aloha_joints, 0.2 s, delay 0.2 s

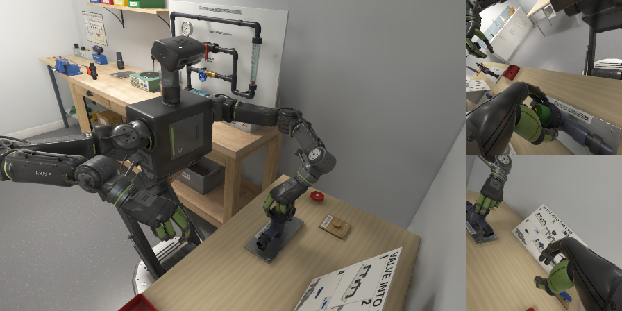R joints 50 105 -39 130 97 -36 10, 406 -323 221, 31 14 -94, 86 38 34, 30, tips 15 24 124, 24 69 125, 7 70 125, -10 40 66, -21 39 60. L joints 93 20 -92 66 129 -83 -82, 495 37 108, 1 0 -100, 57 82 1, 53, tips 17 -9 124, 24 -76 126, 6 -78 125, -10 -43 56, -22 -42 51. Torso joints 393. Base. Camera 773 -592 713, -52 68 -51, 77 64 5
[1.615, 0.355, -1.606, 1.153, 2.246, -1.448, -1.426, 0.55, 0.017, -0.009, 0.124, 0.024, -0.076, 0.126, 0.006, -0.078, 0.125, -0.010, -0.043, 0.056, -0.022, -0.042, 0.051, 0.875, 1.833, -0.680, 2.263, 1.691, -0.637, 0.171, 0.31, 0.015, 0.024, 0.124, 0.024, 0.069, 0.125, 0.007, 0.070, 0.125, -0.010, 0.040, 0.066, -0.021, 0.039, 0.060, 0.393, 0.000, 0.000, 0.000]

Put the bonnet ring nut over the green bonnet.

[1.612, 0.076, -1.615, 0.759, 2.175, -1.932, -2.095, 0.39, 0.015, -0.023, 0.123, 0.023, -0.069, 0.125, 0.006, -0.072, 0.124, -0.010, -0.043, 0.055, -0.022, -0.042, 0.050, 0.874, 1.832, -0.675, 2.266, 1.688, -0.640, 0.176, 0.31, 0.015, 0.024, 0.124, 0.024, 0.069, 0.125, 0.007, 0.070, 0.125, -0.010, 0.040, 0.066, -0.022, 0.039, 0.059, 0.393, 0.000, 0.000, 0.000]
